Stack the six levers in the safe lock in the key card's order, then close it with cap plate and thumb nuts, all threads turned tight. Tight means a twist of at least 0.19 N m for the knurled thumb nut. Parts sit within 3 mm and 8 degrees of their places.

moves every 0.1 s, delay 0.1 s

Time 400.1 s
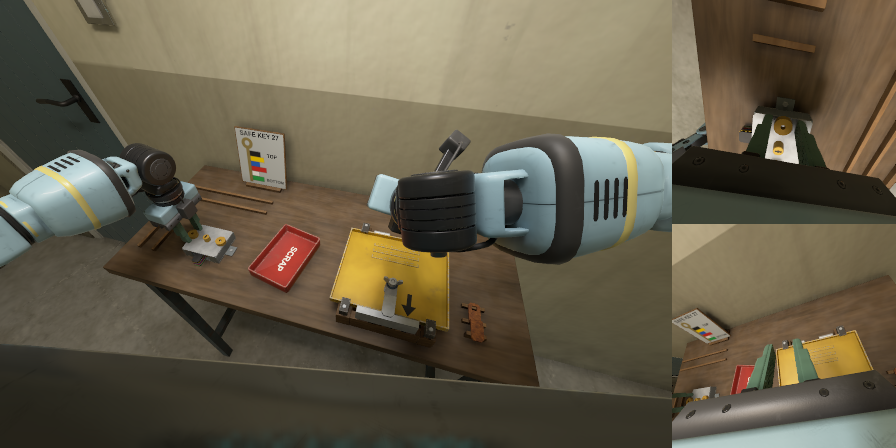C549 R528580336506565576595519476026e601541294 L408633358500600501513499599032e379566286

L500500500500445500500
L500500500500445500500e500501500
L500500500500446500500
L500499500500445500500
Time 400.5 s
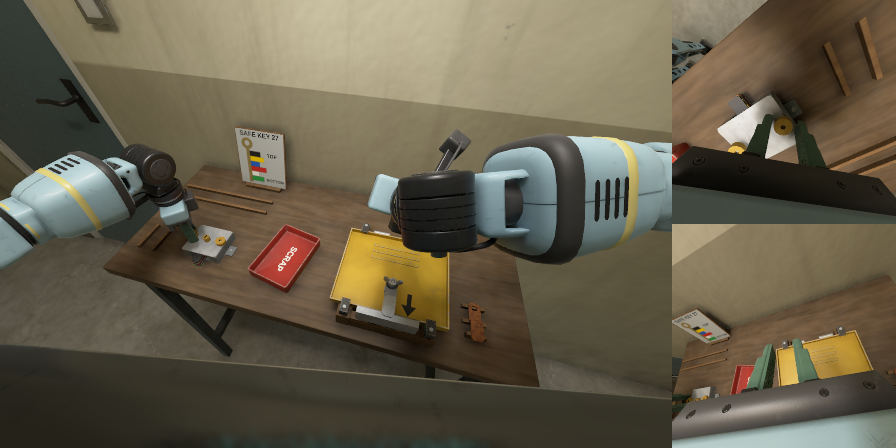C549 R528580336506564576595519476026e601541294 L408633357500600500435500576032e379567286

L500500500500446500500
L500501500500446500500
L500500500500446500500e500501499
L500500500500445500500
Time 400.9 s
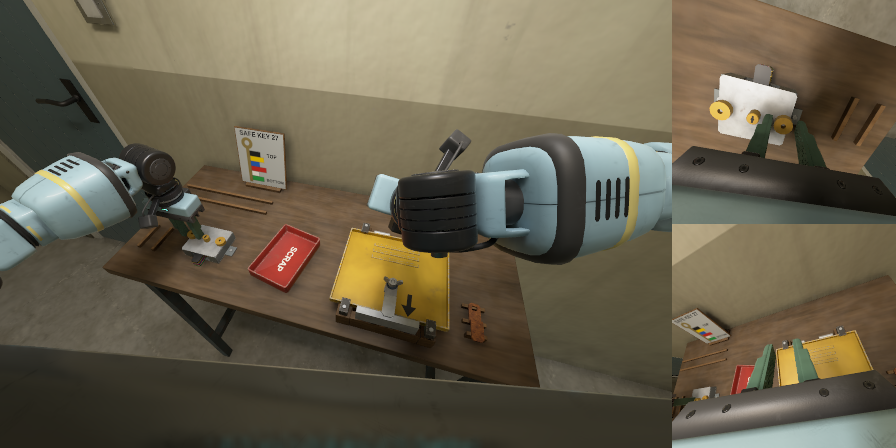C549 R528580336506564576595519476026e601541294 L408633357500600500400500504032e380568286

L500500500500445500500
L500501499500445500500
L500500500500445500500e499502499
L500500501500446500500
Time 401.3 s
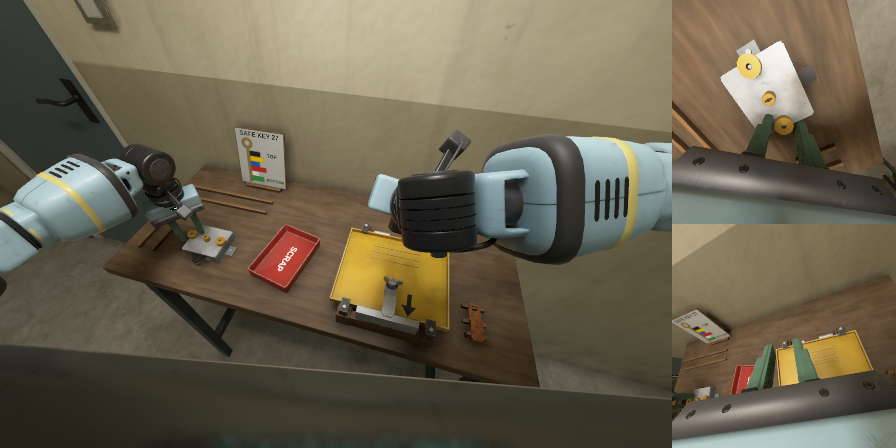C549 R528580336506564576595519476026e601541294 L408633357501600501430501428032e380570285

L500500500500446500500
L500499500501446500500
L500500500500446500500
L500500500500447500500e501501500
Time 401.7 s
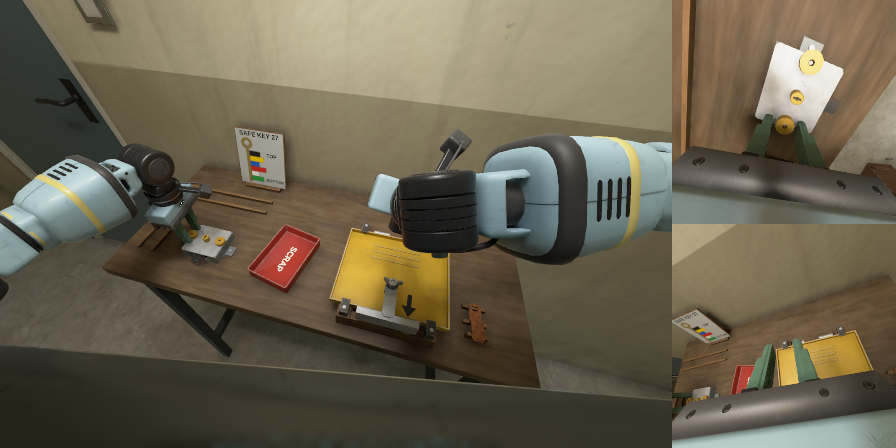C549 R528580336506564576595519476026e601541294 L408633357501600501506501400032e380572285

L500501500500455500500
L500500500500468500484
L500501499500495500500
L500499500500523500500
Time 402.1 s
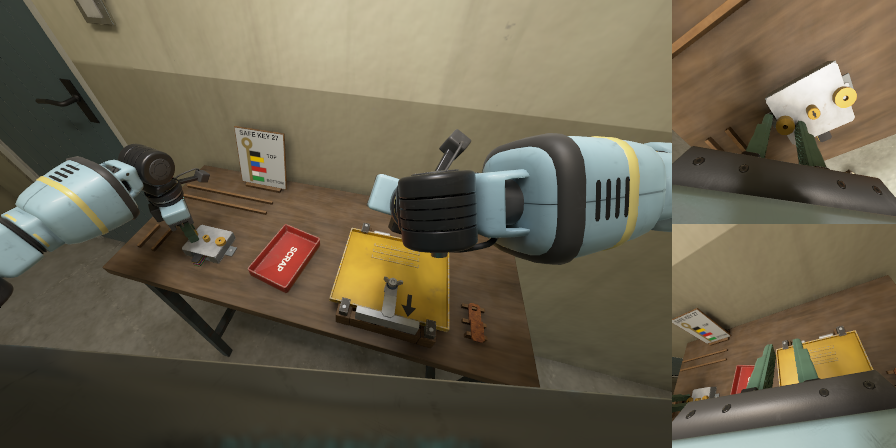C549 R528580336506564576595519476026e601541294 L408633357501600501559500419023e380572285

L500499501500541500500
L500499501500551500500
L500499501501555500491e498493501
L500499501501555500500
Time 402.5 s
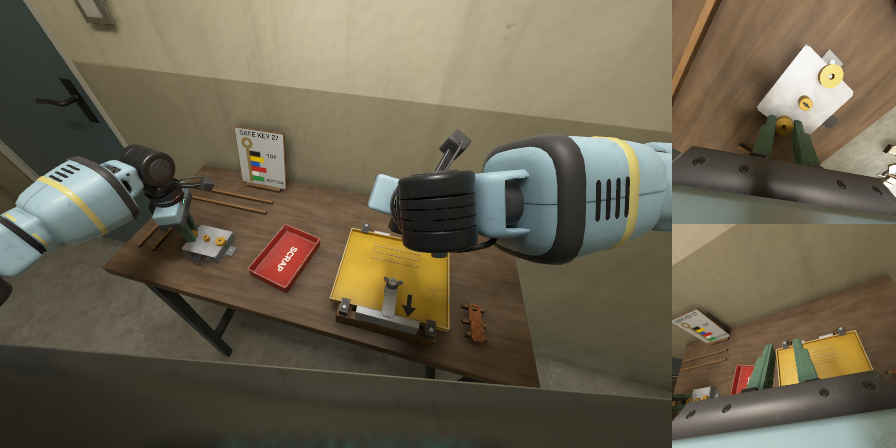C549 R528580336506564576595519476026e601541294 L408633357501600501498501400023e380571285

L500499501500554500500
L500499501500554500500
L500499501500554500500
L500499500500555500500e499494502
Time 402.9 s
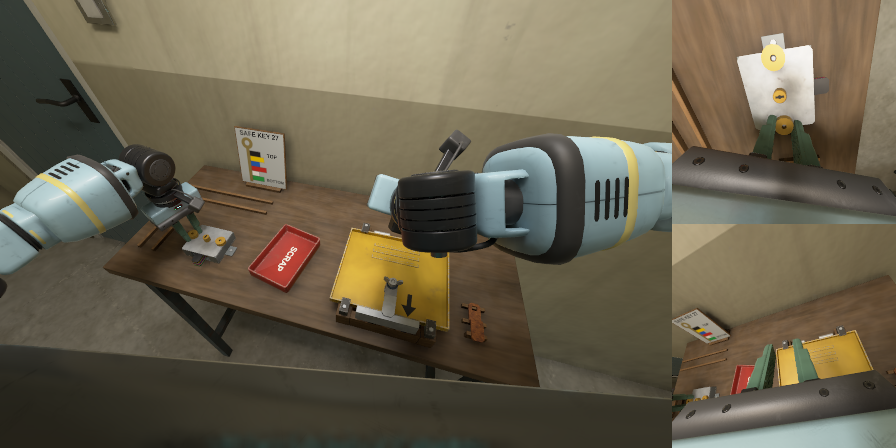C549 R528580336506564576595519476026e601541294 L408633357501600501425501434022e380570285

L500499500500555500500
L500499500500555500500
L499499500500554500500
L499500500500554500500
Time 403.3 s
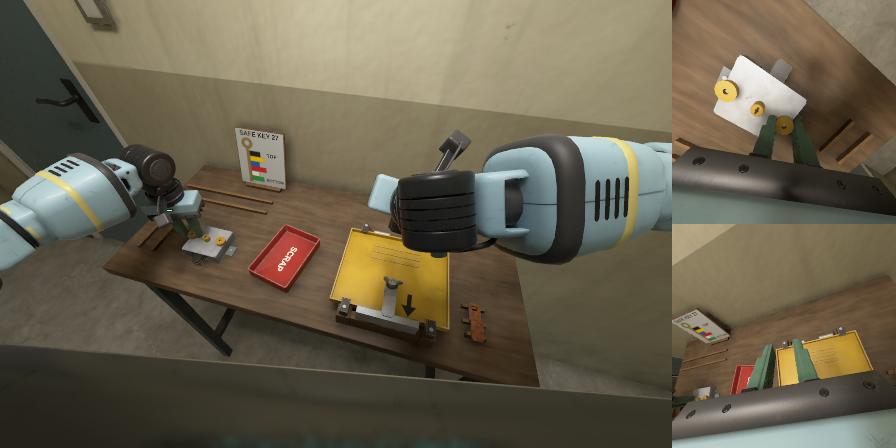C549 R528580336506564576595519476026e601541294 L408633357501600500401501511022e380568286

L499500500500555500500e499495502
L499500500500555500500
L499500500500554500500
L499500500500554500500
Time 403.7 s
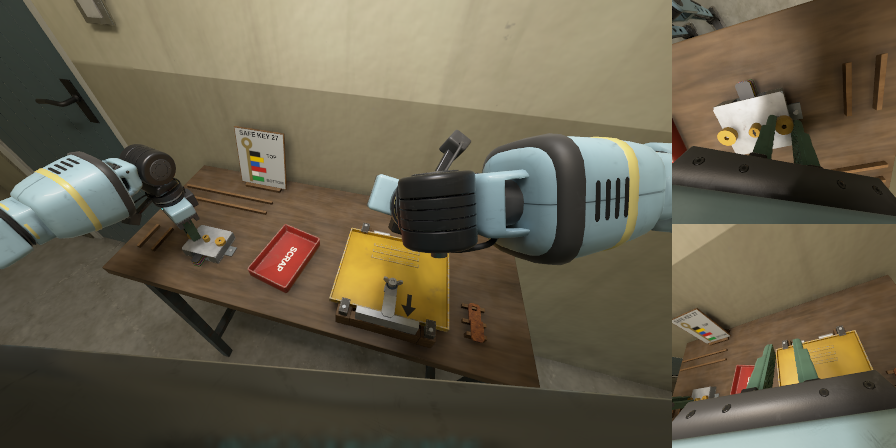C549 R528580336506564576595519476026e601541294 L408633357501600500442500581022e379566286

L499500500500555500500
L498500501500555500500e500495501
L498500501500554500500
L498500501500554500500
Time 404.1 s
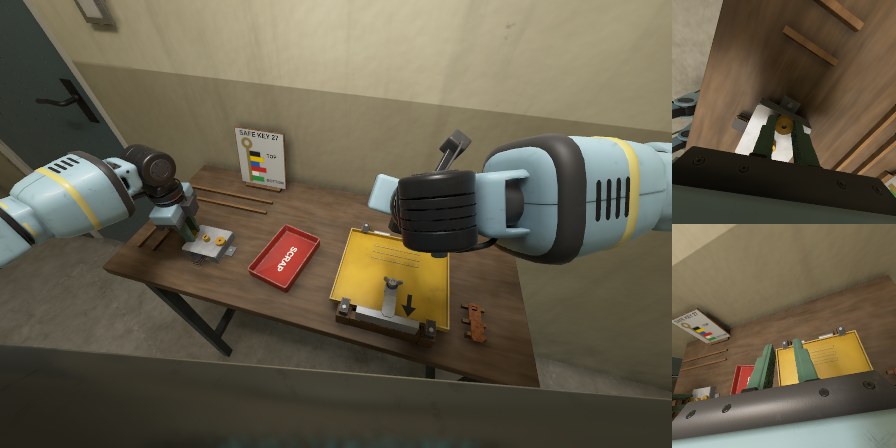C549 R528580336506564576595519476026e601541294 L409633357501600500520500598022e379565287

L498500501501554500500
L498500501501555500500
L499500501501555500500e499495501
L499500502501553500500
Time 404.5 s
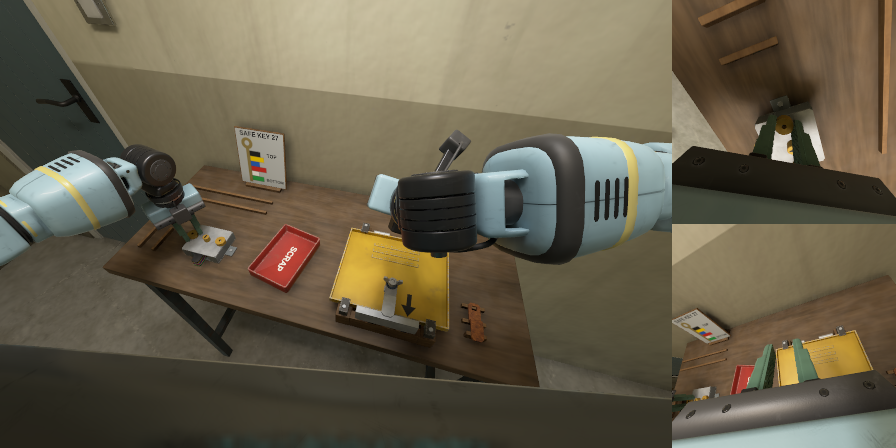C549 R528580336506564576595519476026e601541294 L408633357500600500586500551022e379564287

L499500502501545500500
L499500502501535500500
L499500502501519500500
L499500502501506500500
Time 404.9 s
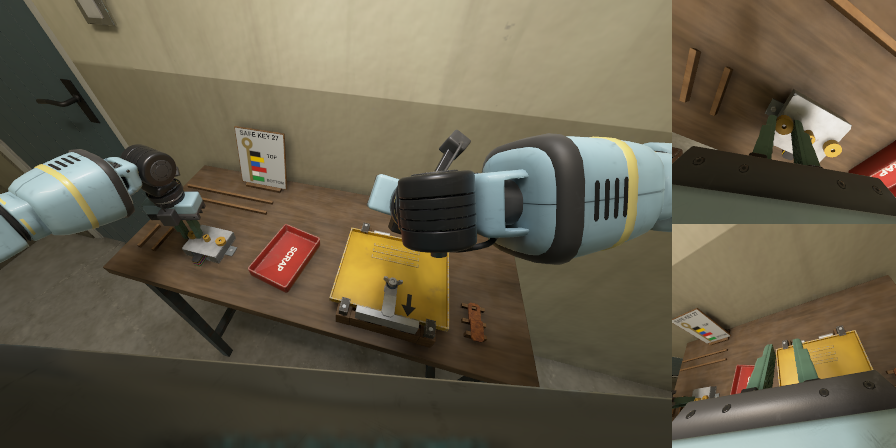C549 R528580336506564576595519476026e601541294 L408633357500600500600500493022e379564287

hold
hold
L499500502501485500510
L499500502501469500500
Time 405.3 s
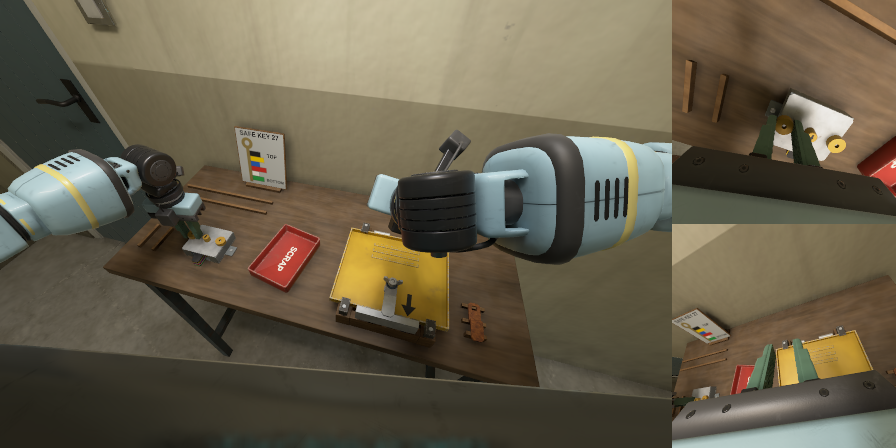C549 R528580336506564576595519476026e601541294 L408633357500600500600500493022e379564287

L500500501500457500500e500500500
L501501499500449500500
L500500499500446500500
L500500499500446500500
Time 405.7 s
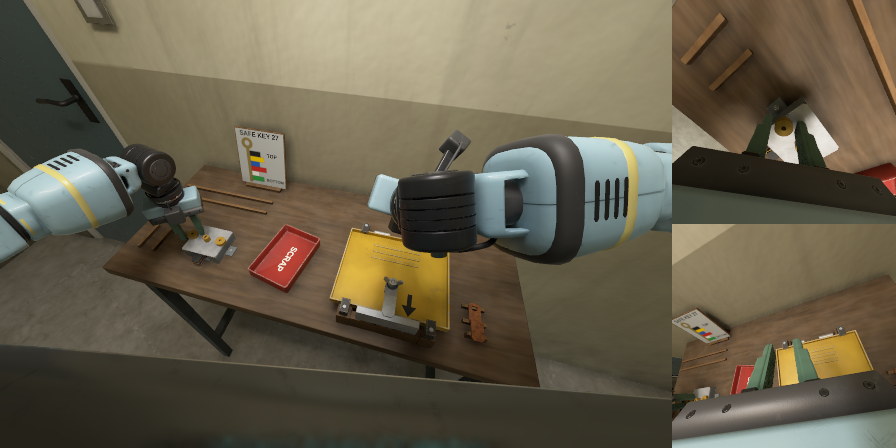C549 R528580336506565576595519476026e601541294 L408633357500600501582499557032e379565286

L500500500500445500500e501501501
L501500501500446500500
L500500501500446500500
L500500500500445500500
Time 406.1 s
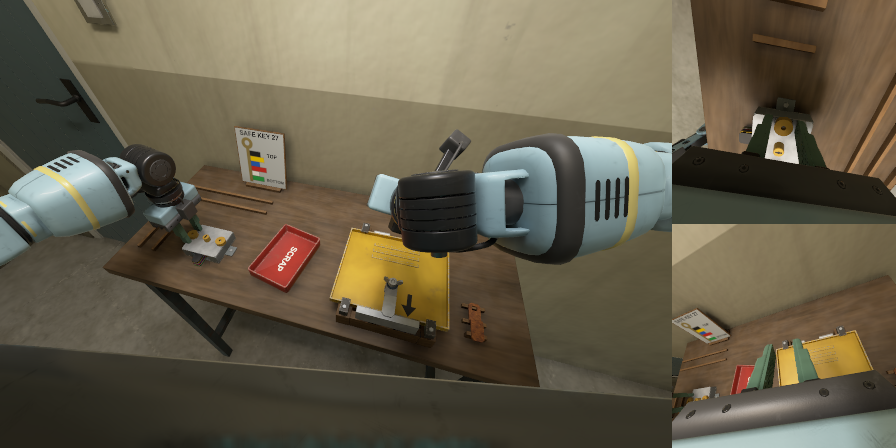C549 R528580336506564576595519476026e601541294 L408633358500600501513499599032e379566286

L500500499500445500500
L500500500500446500500e500500500
L500500500500446500500
L500499500500445500500
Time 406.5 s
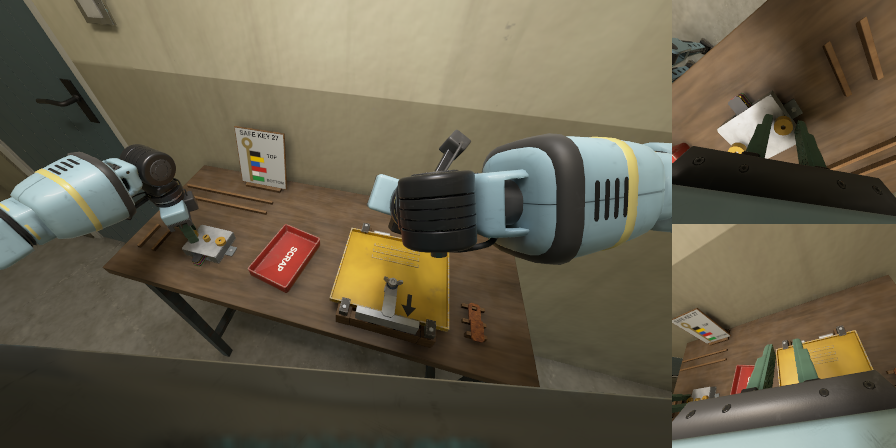C549 R528580336506564576595519476026e601541294 L408633358500600501435500576032e379567286

L500500500500445500500
L500501500500445500500
L500500500500446500500e500501500
L500500500500446500500
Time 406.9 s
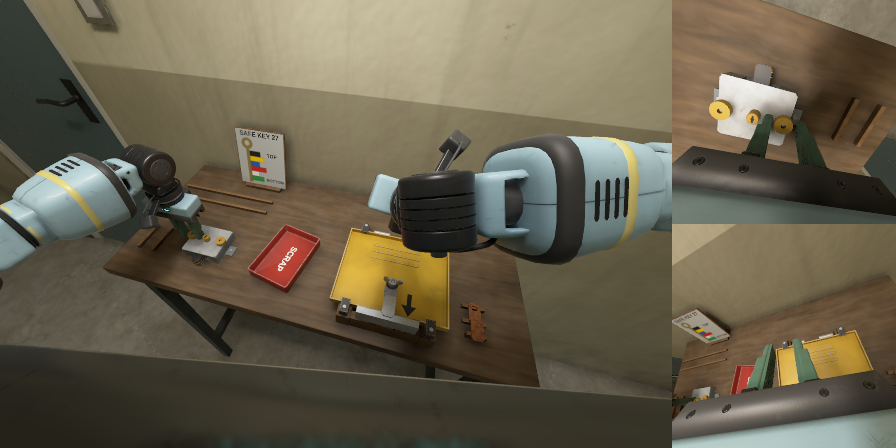C549 R528580336506564576595519476026e601541294 L408633357500600501400500503032e380568286

L500500500500445500500
L500500500500445499500
L500500500500446500500
L500500500500446500500e500501499
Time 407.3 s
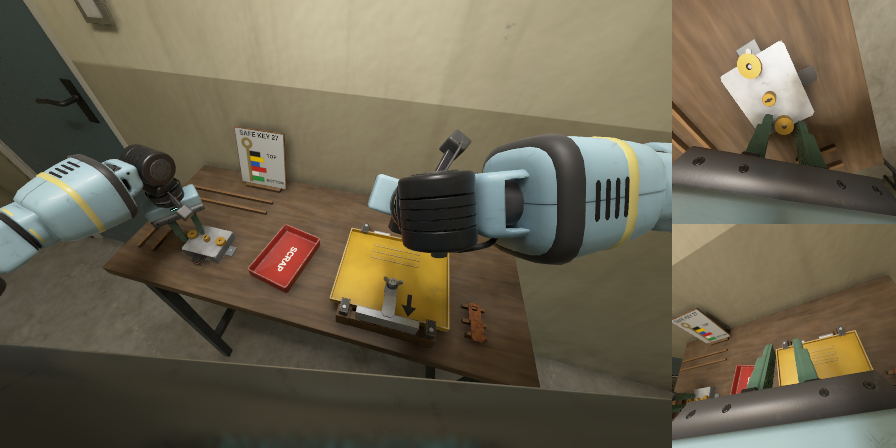C549 R528580336506564576595519476026e601541294 L408633357501600501430501428032e380570285

L500500500500446500500
L500499500500446500500
L500501499500445500500
L500500500500446500500e500503499
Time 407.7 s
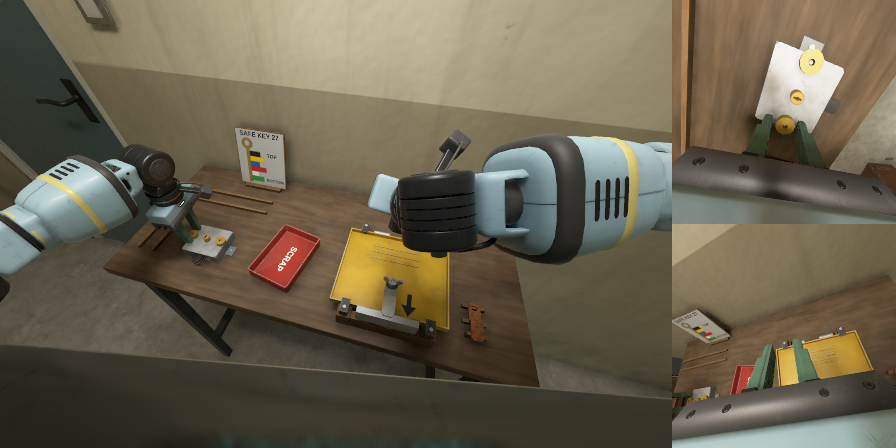C549 R528580336506564576595519476026e601541294 L408633357501600501506501400032e380572285

L500500501500455500500
L500500501500469500468
L501500500500496500500
L500500500500522500500
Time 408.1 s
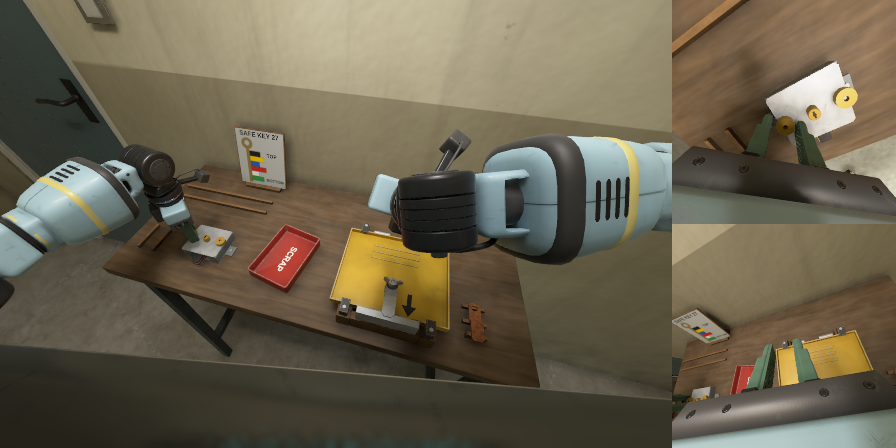C549 R528580336506564576595519476026e601541294 L408633357501600500558500419023e381573285

L499500501501540500500
L499500501501549500500e498494501
L499500501500551500500
L499500501500551500500
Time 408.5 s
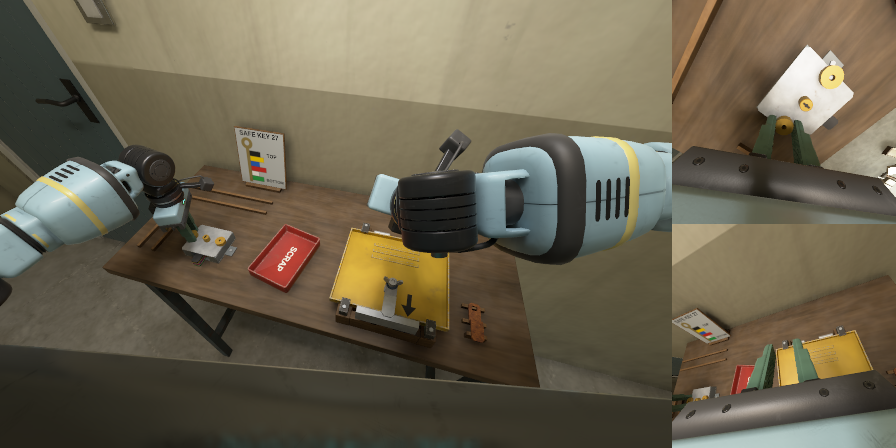C549 R528580336506564576595519476026e601541294 L408633357501600501501501400023e380571285

L500500501500552500500
L500500501501552500500
L500500501501551500500e498494501
L500500501500551500500
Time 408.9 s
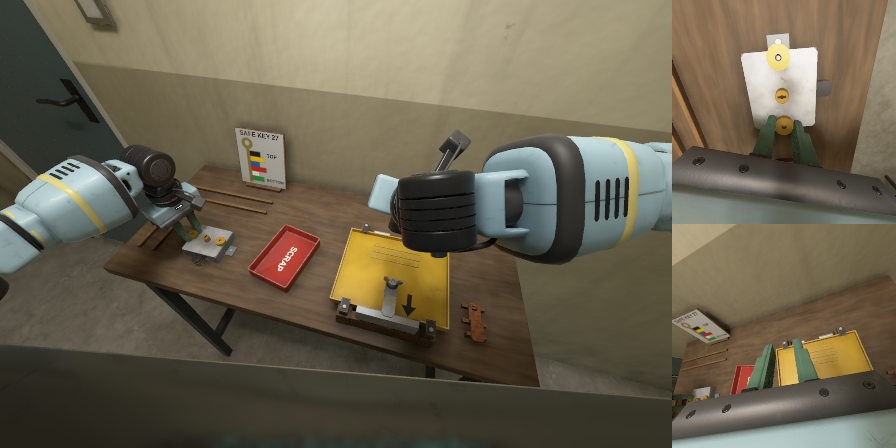C549 R528580336506564576595519476026e601541294 L408633357501600501430501428022e380569286

L500499500500551500500
L500499500500551500500
L500499500500552500500
L499499500500552500500
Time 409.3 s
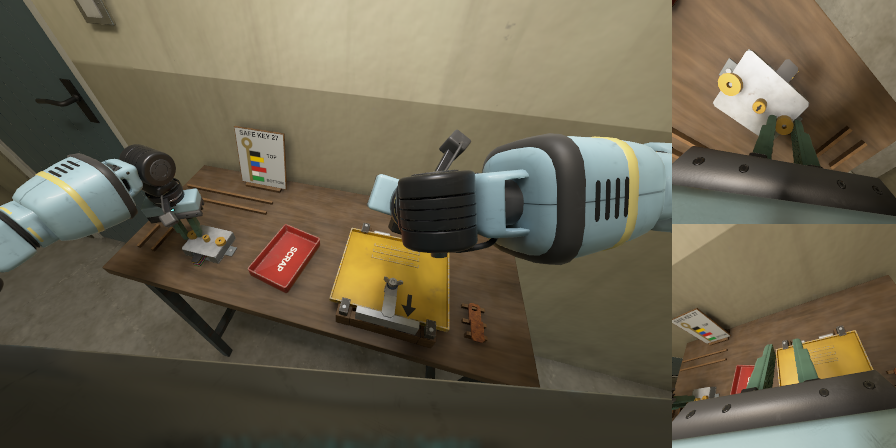C549 R528580336506564576595519476026e601541294 L408633357501600500400501498022e380568286

L499499500500551500500e499494501
L499499500500551500500
L499499500500551500500
L499499500500551500500
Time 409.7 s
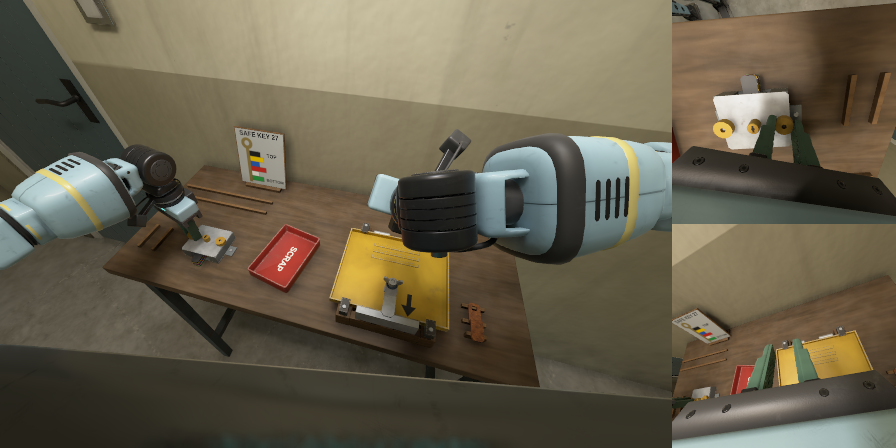C549 R528580336506564576595519476026e601541294 L408633357500600500428500569022e379567286

L499499500500551500500
L499499501500549500500e499495501
L499499501500539500500
L498499501500528500500
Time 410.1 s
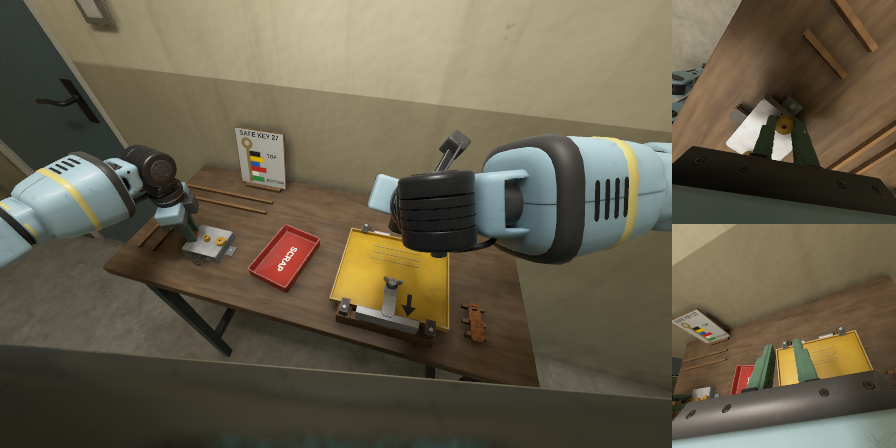C549 R528580336506564576595519476026e601541294 L409633357500600500494500600022e379566287

L498499501500524500500
L498499501500523500500
L498499501500522501500
L498499501500522501500
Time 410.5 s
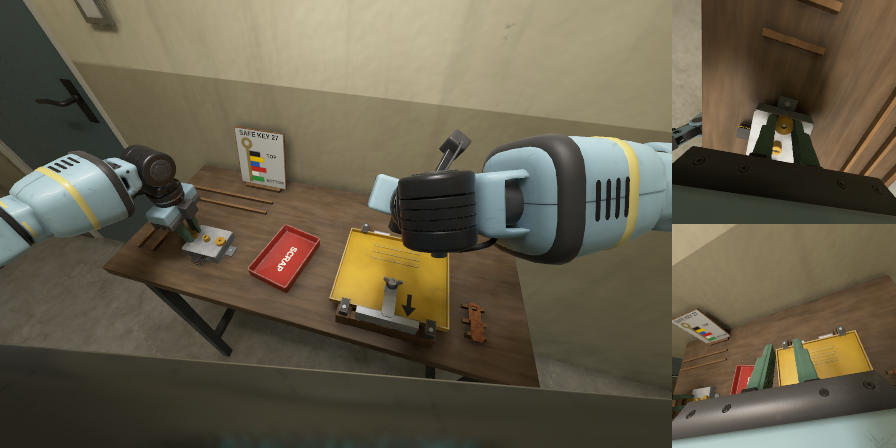C549 R528580336506564576595519476026e601541294 L408633357501600500530500595022e379565286

L499499501500523500500
L498499501501524500500
L498499501501524500500
L499499501501522501500
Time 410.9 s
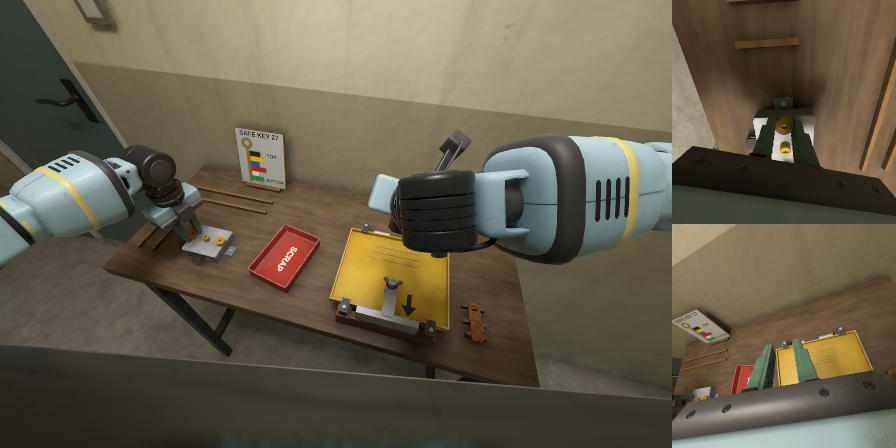C549 R528580336506564576595519476026e601541294 L408633357501600500560500580022e379565286

L499499501500514501500
L499499501500506500500
hold
hold
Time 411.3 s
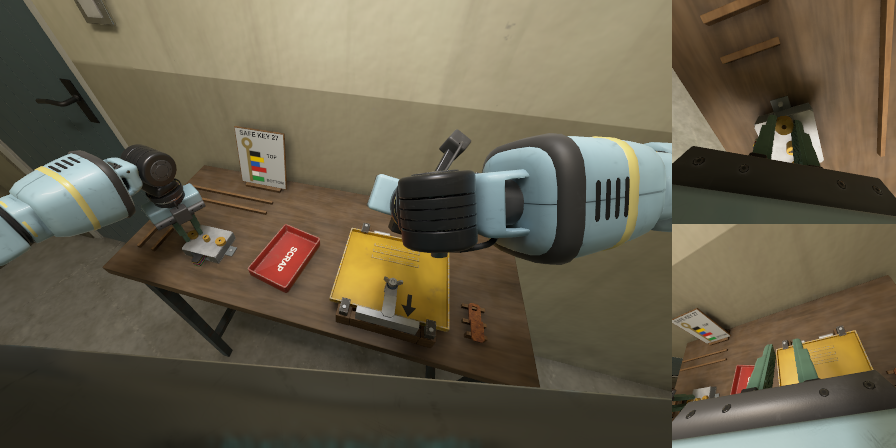C549 R528580336506564576595519476026e601541294 L408633357500600500572500570022e379565286

L499499501501514500500e499495501
L499499501501523500500
L499499501500517500500
L500499500
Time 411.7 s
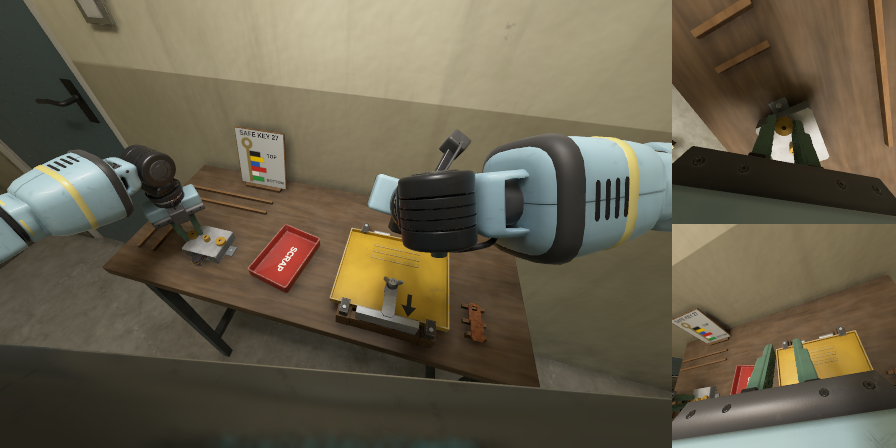C549 R528580336506564576595519476026e601541294 L408633358500600501584499555023e379564287

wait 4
L500498499
hold
hold
L500498499500501500510
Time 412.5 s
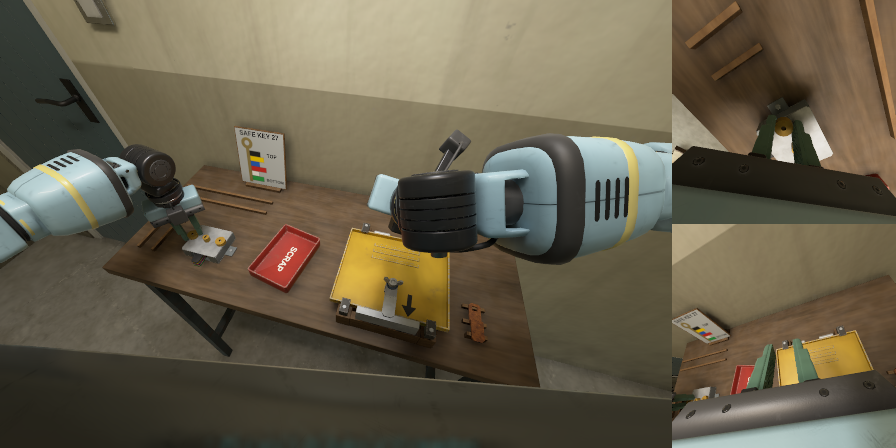C549 R528580336506565576595519476026e601541294 L408633357500600501585499553023e379564286

hold
hold
hold
hold
